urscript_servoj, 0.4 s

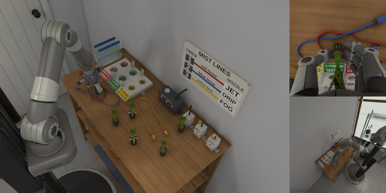R joints -53 44 6 108 -31 27 -33, 373 447 49, 13 4 -99, -26 97 0, 36, tips 0 -31 176, 30 27 178, 0 29 178, -30 27 178. Torso joints 876. Camera 240 -674 1258, 25 59 -77, 92 -39 0
servoj([-0.9218, 0.7729, 0.1043, 1.8856, -0.5437, 0.4773, -0.5760])
rq_move(195)
set_thumb([0.000, -0.031, 0.176])
set_index([0.030, 0.027, 0.178])
set_middle([0.000, 0.029, 0.178])
set_ring([-0.030, 0.027, 0.178])
set_torso([0.876])

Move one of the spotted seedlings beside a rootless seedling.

rq_move(223)
set_thumb([0.000, -0.024, 0.173])
set_index([0.030, 0.025, 0.177])
set_middle([0.000, 0.023, 0.177])
set_ring([-0.030, 0.025, 0.177])
